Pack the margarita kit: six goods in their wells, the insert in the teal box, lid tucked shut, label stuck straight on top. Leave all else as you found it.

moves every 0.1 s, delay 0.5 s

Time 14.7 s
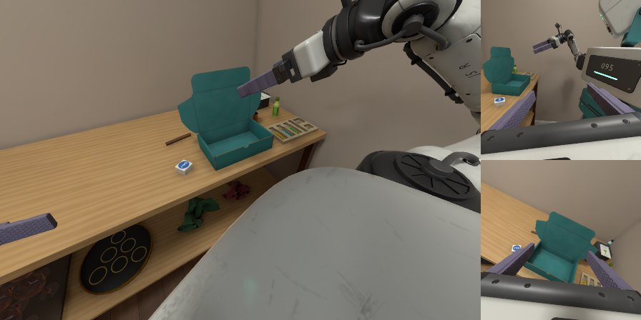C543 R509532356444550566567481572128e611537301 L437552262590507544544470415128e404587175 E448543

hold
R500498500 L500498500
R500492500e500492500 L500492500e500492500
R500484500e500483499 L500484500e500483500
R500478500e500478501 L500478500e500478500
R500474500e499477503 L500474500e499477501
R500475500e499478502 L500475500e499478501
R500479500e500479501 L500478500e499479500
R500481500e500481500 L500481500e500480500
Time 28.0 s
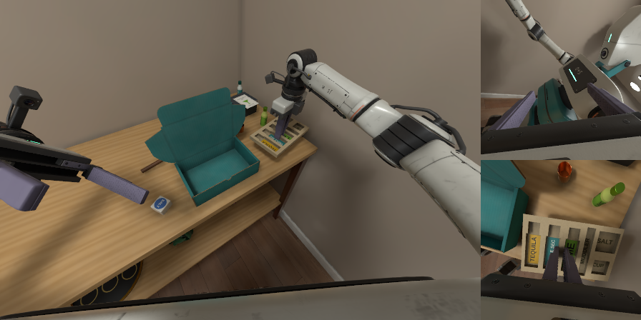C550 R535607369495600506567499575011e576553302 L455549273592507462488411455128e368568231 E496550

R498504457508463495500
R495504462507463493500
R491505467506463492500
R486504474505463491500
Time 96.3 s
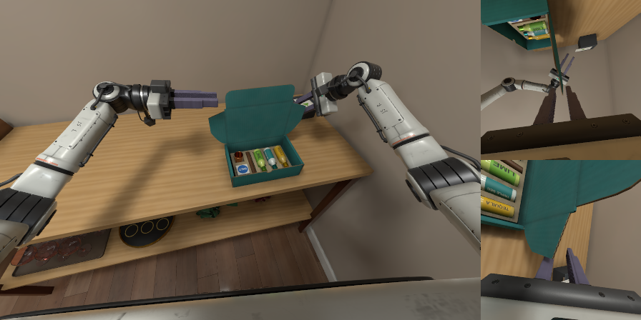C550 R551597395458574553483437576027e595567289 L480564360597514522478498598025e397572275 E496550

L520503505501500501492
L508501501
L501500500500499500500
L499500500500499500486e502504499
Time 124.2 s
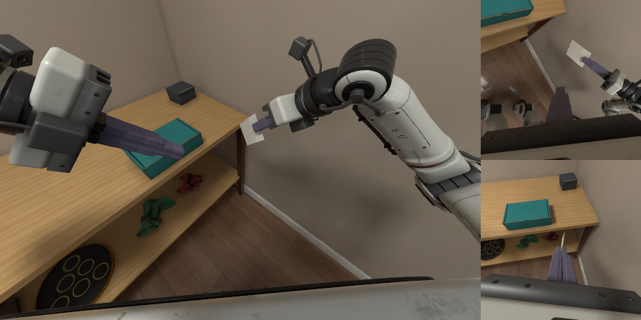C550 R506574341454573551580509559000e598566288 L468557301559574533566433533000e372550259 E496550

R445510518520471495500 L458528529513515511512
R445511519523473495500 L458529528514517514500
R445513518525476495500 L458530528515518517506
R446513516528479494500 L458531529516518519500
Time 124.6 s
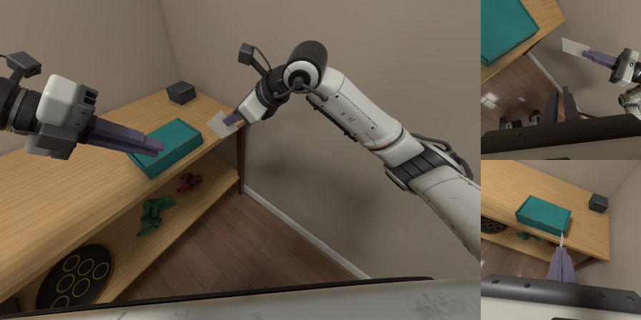C550 R484576351444571542545484588000e585564296 L450568313559574533575435513023e366553243 E496550

R446513514530482492500 L459530530516519519500
R445513512530486490500 L459530530515519519500
R445512509530489488500 L459529530515518519500
R451510506528492489500 L464526527513515518500
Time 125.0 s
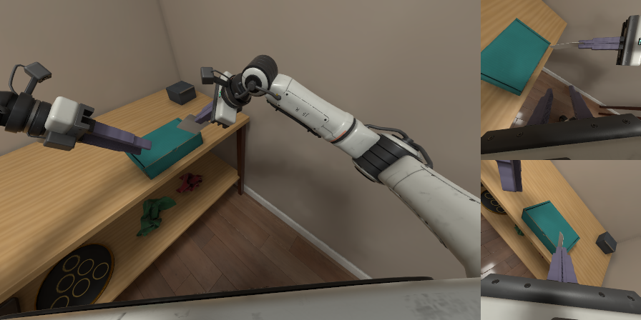C550 R460581359433565536503454589000e570562301 L431581326554577534584449482046e365555239 E496550

R460509504523494491500 L472521523510512515500
R478505502513497495500 L485511513506507509500
R493501500505499498500 L495503505
R500499499501500500500
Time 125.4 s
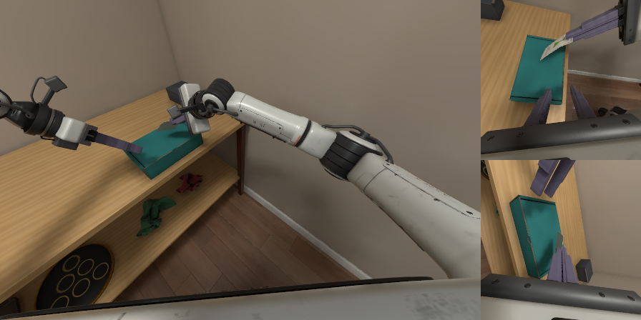C550 R436587365431557546475422558000e552561302 L412595339542582538584481449046e367559242 E496550

L501499500
hold
hold
hold
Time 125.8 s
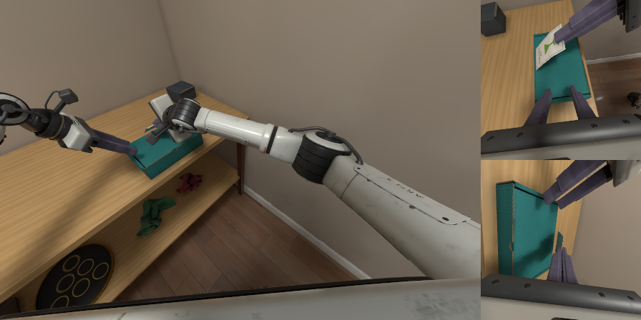C550 R422591367434550556461414532000e536559299 L402602347533584543576502435046e369561245 E496550

R499500500
hold
hold
hold
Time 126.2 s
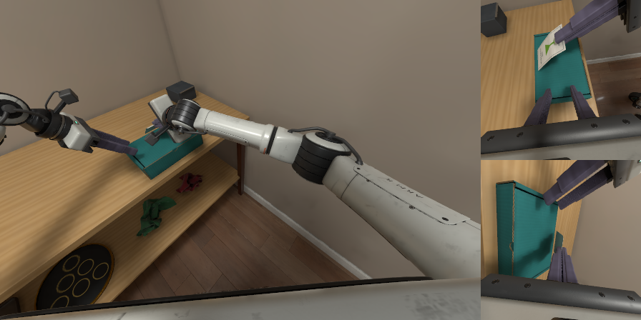C550 R422590366434550556462413532000e536559299 L402602347533584543577503436046e369561245 E496550

R500507498
R501515495
R503517494500501500500
R506516493
R507516493
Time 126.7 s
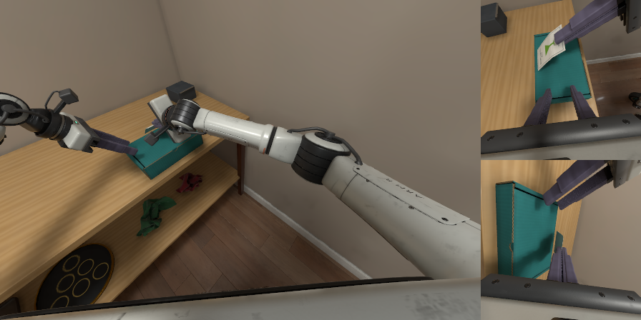C550 R422590366434550556462413532000e536559299 L402602347533584543577503436046e369561245 E496550

R507516495
R505515496
R504514496
R504514497
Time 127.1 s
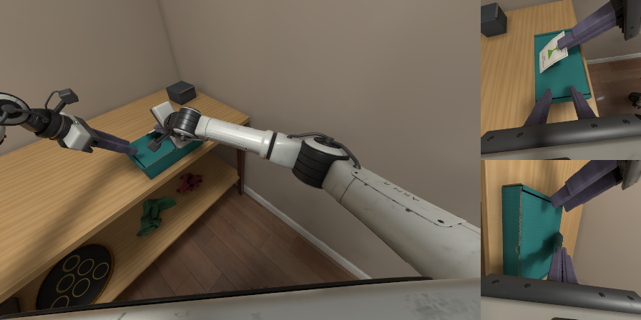C550 R422595365434550556462413532000e536563298 L402602347533584543577503436046e369561245 E496550

R503512498500500500510
R501507499500500500509
hold
hold
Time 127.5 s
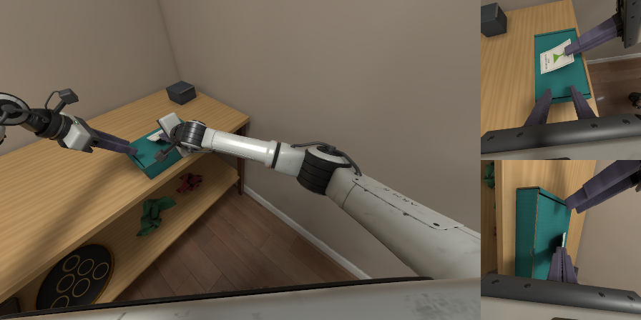C550 R425602362434550556462413532000e540567297 L402602347533584543577503436046e369561245 E496550

hold
hold
hold
hold
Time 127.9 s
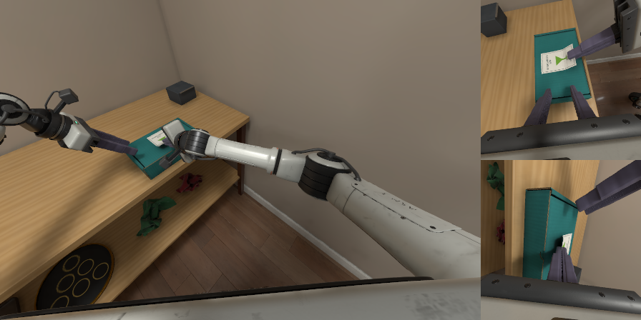C550 R426607361434550556462413533003e541570296 L402602347533584543577503436046e369561245 E496550

R509495492 L510500516500501500500
R520491485499500500500 L520501533
R530491486492502502500 L526504543
R537491488485505504515 L526506545
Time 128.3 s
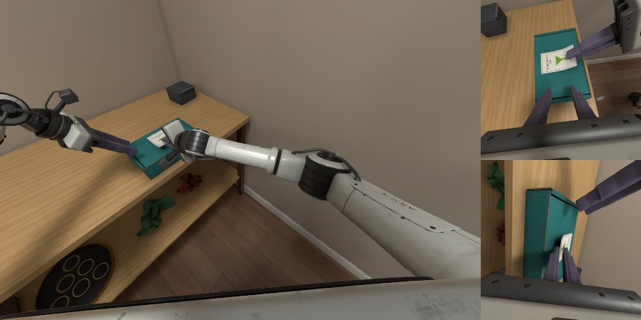C550 R426607361434550556462413533008e541570296 L402602347533584543577503436046e369561245 E496550

R545490490478509506500 L524508539
R553490490473513509532 L520509531
R557489489473516511500 L511506518
R557490489474519511540 L503502505501500500500
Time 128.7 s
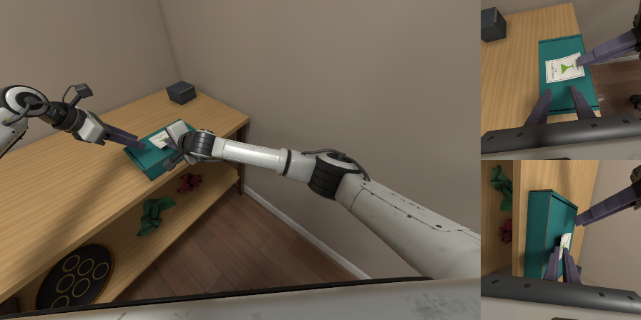C550 R432605357434551555463414534008e546571297 L408602356534584542576502435046e373563253 E496550

R556490488477523510520 L499499500
R557490487480527510504e534511483
R558490487481529509500e532511481
R558491487482529509500
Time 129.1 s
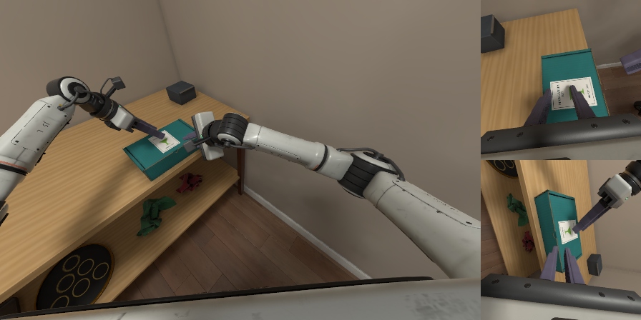C550 R453600352436561547480428567027e564572297 L418606372534584542576502435046e386565270 E496550

R558491487482529509500
R557492486483529509500
R551493486485526509500
R542494487487521508500
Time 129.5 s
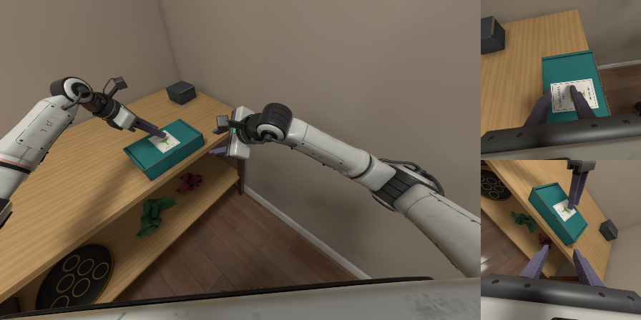C550 R478595346443566548519454587060e582575291 L418606372534584543576503435046e387565271 E496550

R524497492492512504500
hold
hold
R500500501500500500500
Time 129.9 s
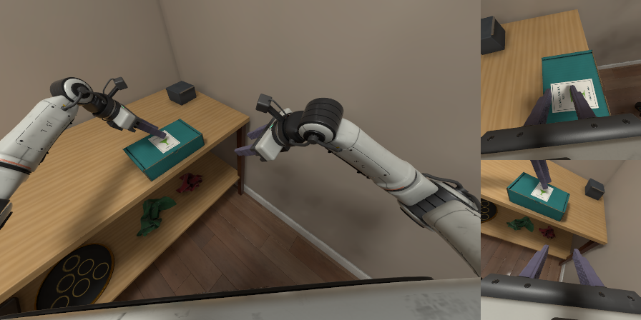C550 R503591340454572553560481578060e595577283 L418606372534584543576503435046e386565270 E496550

hold
L501501500
L503505497
L506509494500499500500
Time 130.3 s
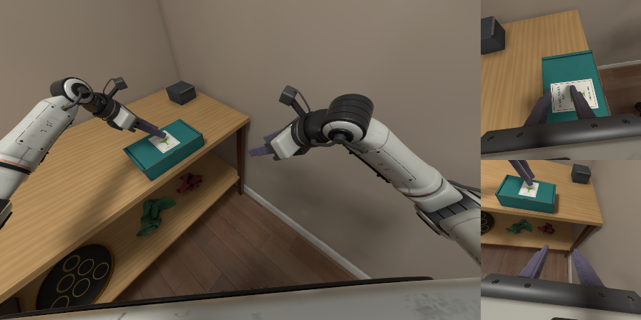C550 R512590338458574552572492569060e601577279 L418606372534584543576503435046e387565270 E496550

L504509496
L502507499
L501505500
L501503500500500500500
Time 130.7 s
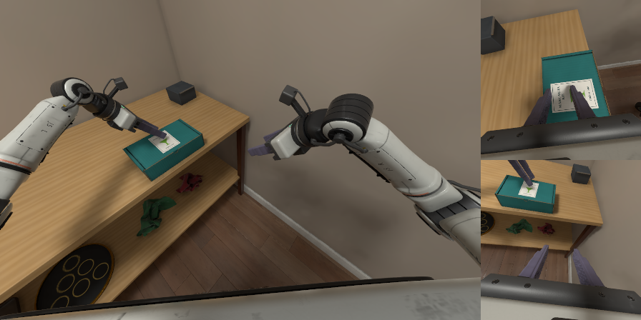C550 R512590338458574552572492569060e601577279 L418607372534584543576503435046e386565270 E496550

L500501500
L502498499
L508497494
L512499490
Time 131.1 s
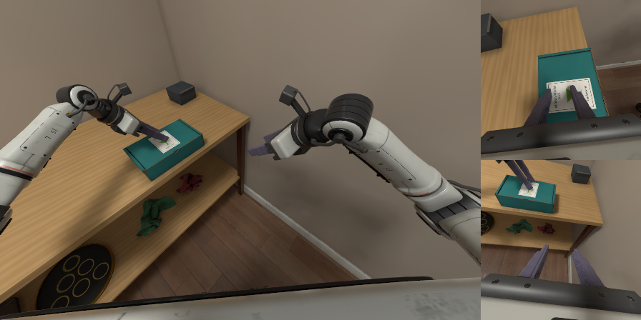C550 R512590338458574552572492569060e601577279 L420609371533584543576503436046e386567269 E496550

L509504492
L503505498
L500504500
hold
L499500500
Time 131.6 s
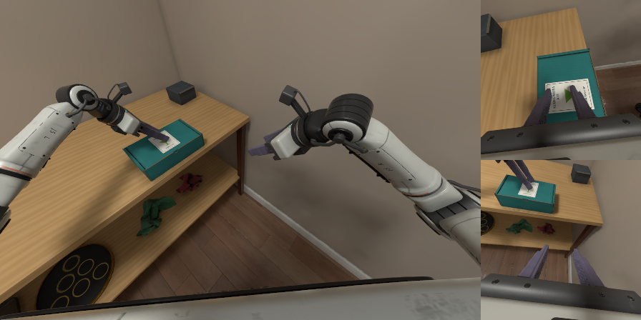C550 R512590338458574552572492569060e601577279 L421609370533584543576503436046e385567268 E496550

L501497499
L507497494
L512499490
L508503493
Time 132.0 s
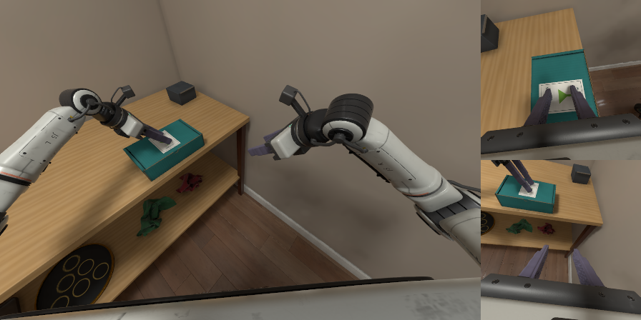C550 R512590338458574552572492569060e601577279 L423610368533583544577503436046e385568267 E496550

L503506498
hold
hold
hold
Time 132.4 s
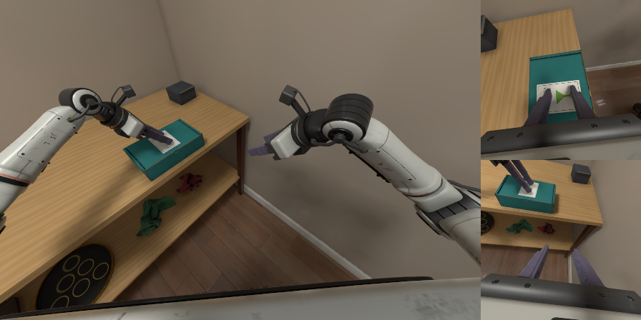C550 R512590338458574552572492569060e601577279 L425609366533584543577503436046e384568266 E496550

L497490498
L492478495500500500518
L477471488
L463472479500500499534
L456473476
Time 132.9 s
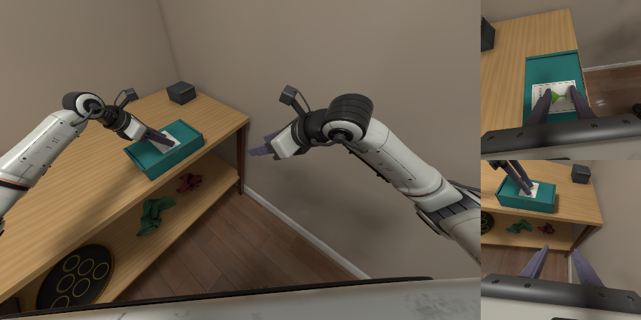C550 R512590338458574552572492569060e601577279 L427610365533584544577503436046e384569265 E496550

L456474476499500500500
L461477478
L469481482500501501500
L482490490
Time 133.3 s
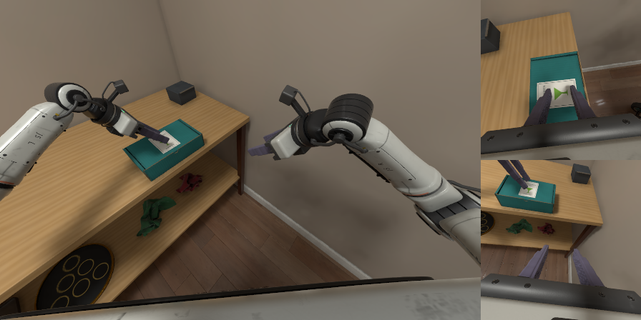C550 R512590338458574552572492569060e601577279 L422602362533584544577503436054e380565262 E496550

hold
hold
hold
hold
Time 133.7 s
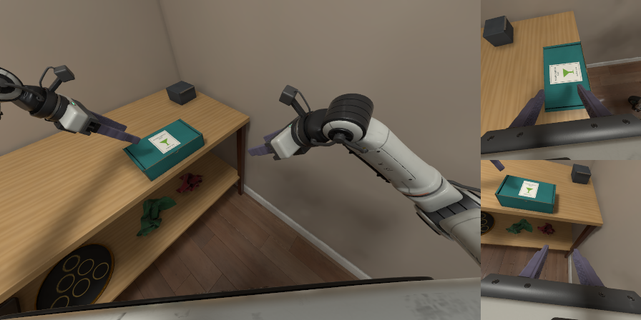C550 R512590338458574552572492569060e601577279 L403591351533584544577503436080e371558251 E496550

hold
hold
hold
hold
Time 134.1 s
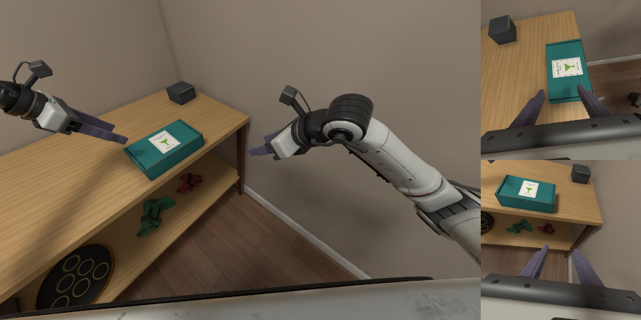C550 R512590338458574552572492569060e601577279 L399588349533584543576503435080e369556249 E496550

hold
hold
hold
hold
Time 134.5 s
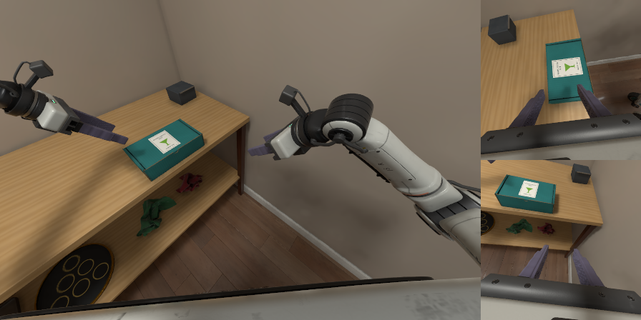C550 R512590338458574552572492569060e601577279 L399588349533584543576503435080e369557249 E496550

hold
hold
hold
hold
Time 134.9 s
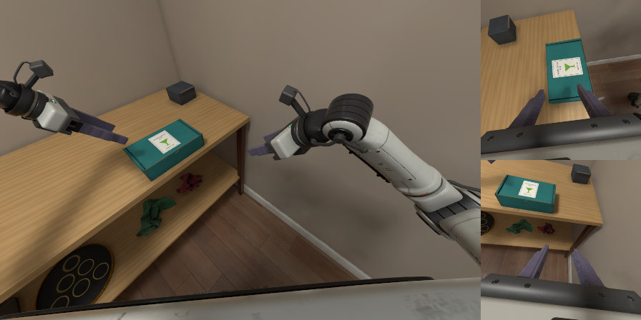C550 R512590338458574552572492569060e601577279 L399588349533584543576503435080e369557249 E496550

done
